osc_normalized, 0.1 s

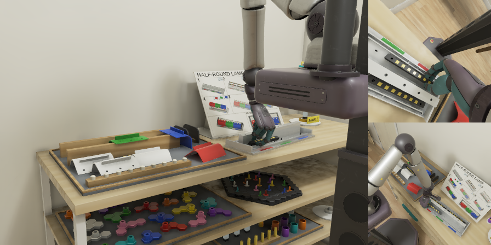R 408 -127 37, 40 7 -92, -91 -12 -40, 9, tips 15 34 125, 24 59 125, 7 58 124, -10 43 56, -22 42 51. Base. Camera -451 745 369, 82 -53 -22, -54 -84 1

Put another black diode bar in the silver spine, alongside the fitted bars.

[0.000, 0.000, 0.000, 0.000, 0.000, 0.000, 1.00, 0.000, 0.000, 0.000, 0.000, 0.000, 0.000, 0.000, 0.000, 0.000, 0.000, 0.000, 0.000, 0.000, 0.000, 0.000, 0.000, 0.000, 0.000]
